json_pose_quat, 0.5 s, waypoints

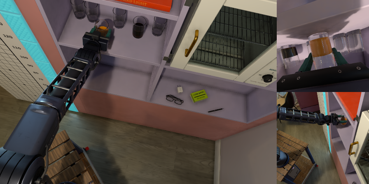R 722 470 1310, 70 65 -29, -68 73 0, 61. Camera 430 -131 2126, 29 27 -92, 82 -56 10
{"arm": {"position": [0.722, 0.470, 1.310], "rotation": [0.555, -0.292, 0.748, 0.219], "gripper": 0.061}}

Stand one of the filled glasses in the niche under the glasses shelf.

{"arm": {"position": [0.711, 0.461, 1.326], "rotation": [0.555, -0.293, 0.748, 0.219], "gripper": 0.053}}
